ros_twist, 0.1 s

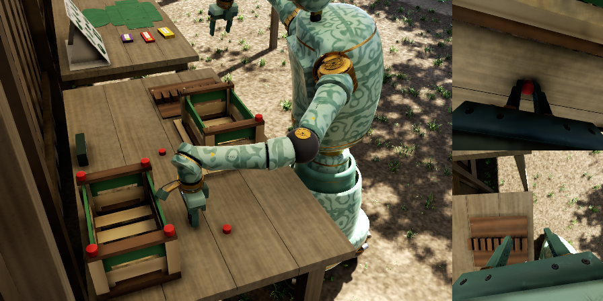R 411 -345 230, 12 -24 -96, -90 -43 -1, 66. L 563 508 6, 0 0 -100, 25 -97 0, 22. Base. Camera 554 1379 869, -8 -81 -59, -100 10 0

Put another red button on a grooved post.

right_twist: {linear: {x: 0.000, y: 0.000, z: 0.000}, angular: {x: 0.00, y: 0.00, z: 0.00}}
right_gripper: {position: 0.066}
left_twist: {linear: {x: 0.002, y: 0.002, z: 0.054}, angular: {x: 0.00, y: 0.00, z: 0.00}}
left_gripper: {position: 0.000}
cmd_vel: {linear: {x: 0.000, y: 0.000}, angular: {z: 0.00}}
